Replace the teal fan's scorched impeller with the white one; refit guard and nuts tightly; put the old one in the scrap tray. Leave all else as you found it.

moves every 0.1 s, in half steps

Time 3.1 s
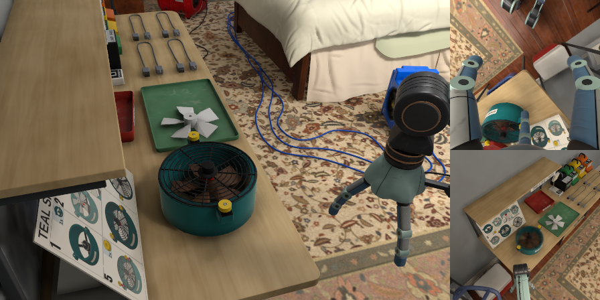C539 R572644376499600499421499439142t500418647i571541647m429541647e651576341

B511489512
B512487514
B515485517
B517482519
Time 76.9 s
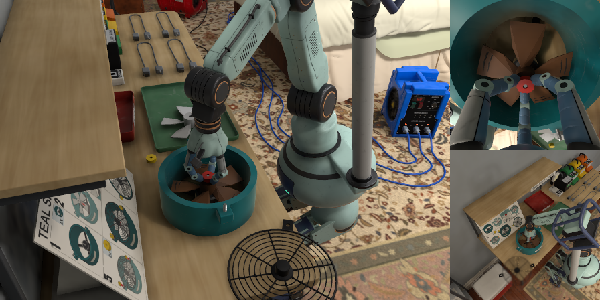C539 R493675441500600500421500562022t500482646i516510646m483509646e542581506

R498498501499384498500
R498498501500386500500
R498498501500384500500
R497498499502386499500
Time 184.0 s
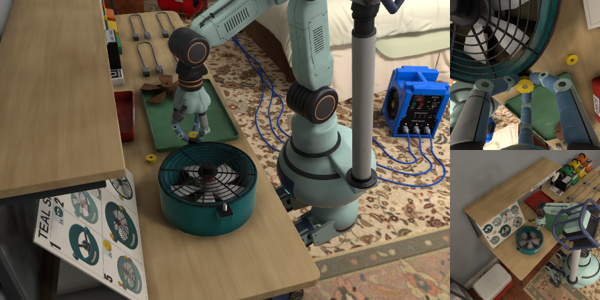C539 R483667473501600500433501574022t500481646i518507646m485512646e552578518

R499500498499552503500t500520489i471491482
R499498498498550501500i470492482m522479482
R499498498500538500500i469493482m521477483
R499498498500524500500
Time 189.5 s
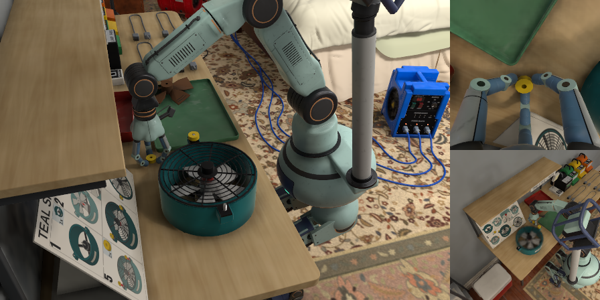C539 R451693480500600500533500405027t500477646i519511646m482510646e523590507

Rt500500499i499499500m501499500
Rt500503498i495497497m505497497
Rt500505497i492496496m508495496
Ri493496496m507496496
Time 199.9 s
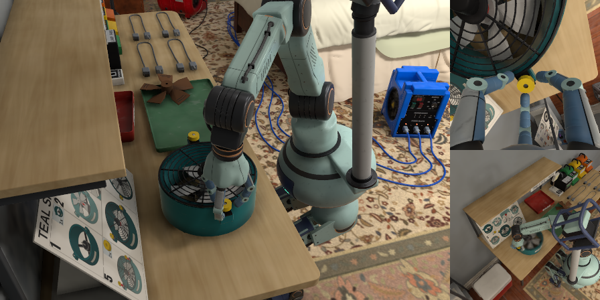C539 R503666409497600502578504438043t500471647i525515647m474515646e538589486

R500500500500384500500
R500500500502384499500t500506499i496498500m504498500
R501500502502384499500
R500500500500384500500t500506500i496498500m504498500
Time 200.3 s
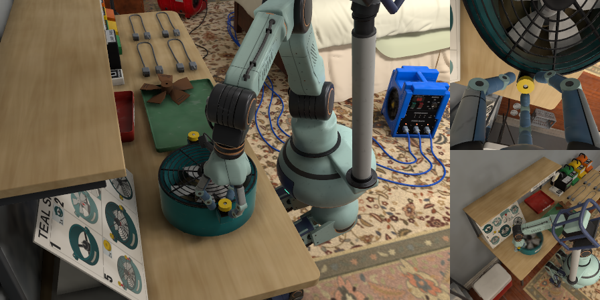C539 R503666409496600500598504520037t500475646i523513647m477514646e539588488

R500500500500384500500t500504500i496498500m504497500
R500500500500394500500t500504500i496497500m504497500
R500500500500432500500t500505500i496497500m504497500
Rt500505500i496497500m504498500
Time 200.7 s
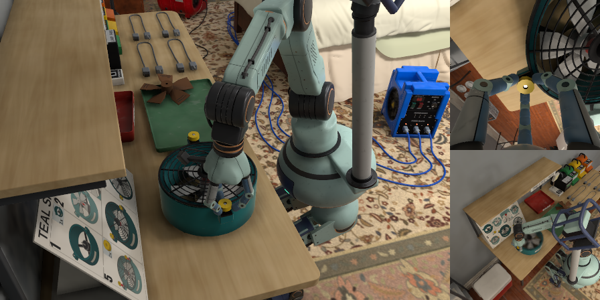C539 R503666409497600497560504580027t500480647i519511647m481511647e539588489

Rt500499500i495498500m500501500
R500500500500500500500t500503498i496498498m504498498
Rt500507496i491495495m510495495
Rt500509497m511494495
R500500500500508500500t500509496i489494494m512493494
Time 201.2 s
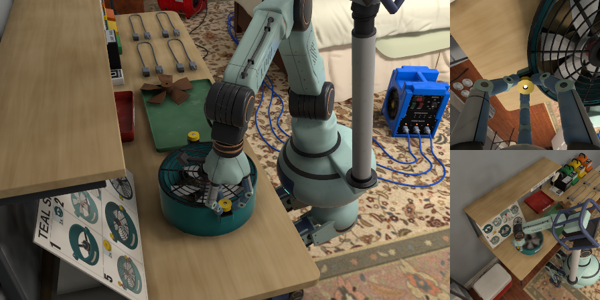C539 R503666409497600497558504581024t500481646i517510646m482510646e539588489

R500500500500550500500t500514494i483490491m518490491
R500500500500594500500t500514493i482490490m519489490
R502498499500614500500t500515493i481490489m519488489
R502498499498620501500t500517492i478489487m521486487
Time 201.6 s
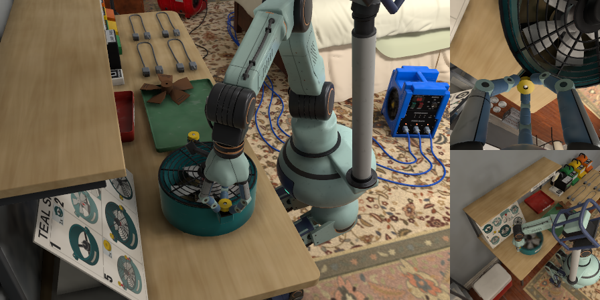C539 R503667409496600499593504536022t500482646i518508646m483511646e539588488

R500498500498620501500t500519490i475489485m523484485
R500498500500618500500t500520489i473489483m523484484
R499498498500622500500
R501498497498622501500m523483484
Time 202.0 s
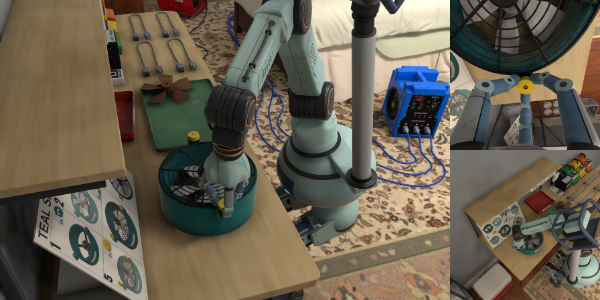C539 R503667409497600502586504450022t500482646i518508646m484511646e539589487

R501498497498620501500
R499498498500618500500
R498498497500620500500
R498498497498620501500
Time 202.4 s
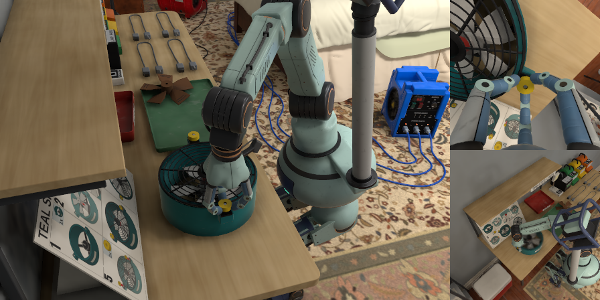C539 R503667409500600504525504403022t500482646i517508646m483510646e538590485

R498498497498618501500i473490484
R496498498498618501500
R496498498498622501500
R497498499498620501500
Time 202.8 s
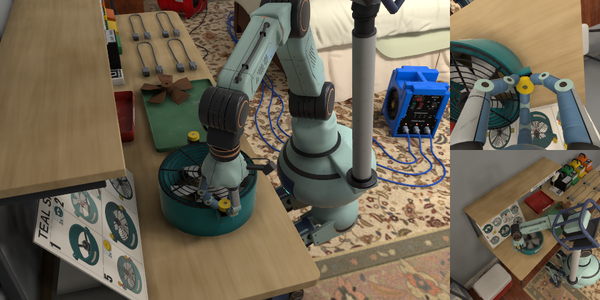C539 R504667409503600503433504426022t500482646i517508646m483509646e537590485

R497498499498622501500
R496498500498618501500
R496498500498620501500i474491485m524484484
R496498500500620500500
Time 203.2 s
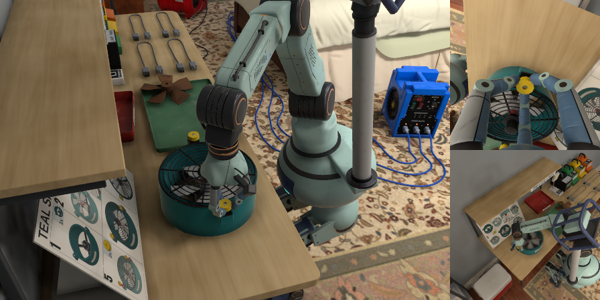C539 R504667409504600499400504506022t500482646i516508646m482509646e537589487

R498498501500620500500
R498498501499620503500
R498498501499618503500
R499498503498618501500
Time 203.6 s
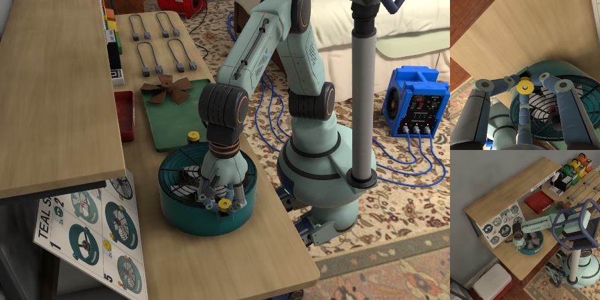C539 R503667408502600497443504582022t500482646i516509646m482509646e538588488

R499498503498618501500
R499498503500612500500t500515493i481492490m519488489
R501498502500568500500t500505498i493497497m507496497
R501498502501522502500t500499500i501501500m499500500
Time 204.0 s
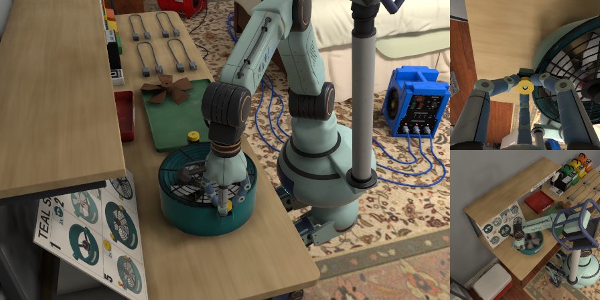C539 R503667409500600496512504599023t500482646i516509646m482510646e539588489

R500500500501490502500t500497500i502502500m497501500
R500500500500470500500t500496500i504503500m496502500
R500500500502436499500t500491500i508505500m493505500
R500500500502402499500t500491500m495504500
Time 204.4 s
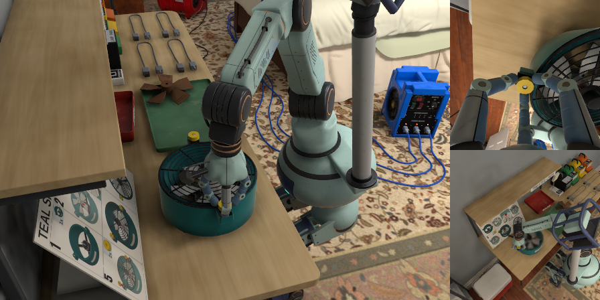C539 R503667409500600496488504599033t500476646i521512646m477512646e539588489

R500500500501388497500t500494500i505503500m497503500
R500500500499386498500t500498500
R500500500500384500500
R500500500500382500500
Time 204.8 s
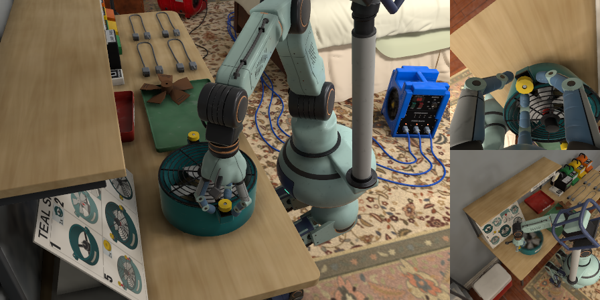C539 R503667409503600498418504556043t500470646i526515646m474515646e538589488

R499500498502382499500
R499500498502382499500
R500500500502382499500
R501500502502384499500
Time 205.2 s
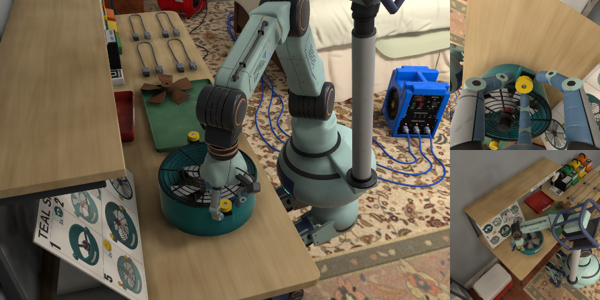C539 R503667409504600501404504472043t500470646i526515646m474515646e537590486

R500500500499384498500
R499500498499382498500
R500500500502386499500
R502500499502382499500
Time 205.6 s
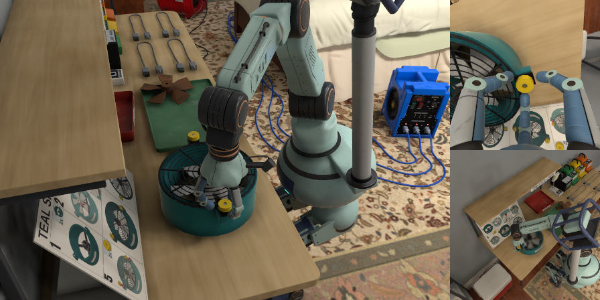C539 R503667409502600503460504409043t500470646i526515646m474515646e537590485

R502500499500384500500
R500500500500384500500
R500500500502384499500
R500500500502386499500
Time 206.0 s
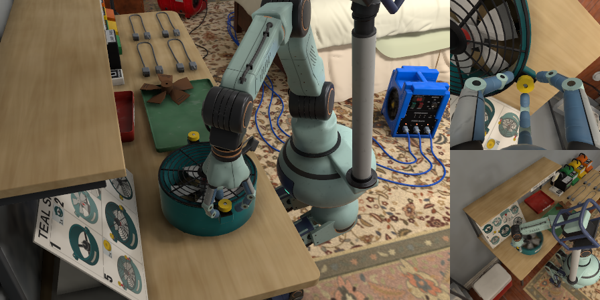C539 R503667409499600504534504406043t500470646i526515646m474515646e538590485

R500500500500384500500
R501500502500384500500
R501500502500384500500
R500500500500382500500t500504500i497498500m504498500
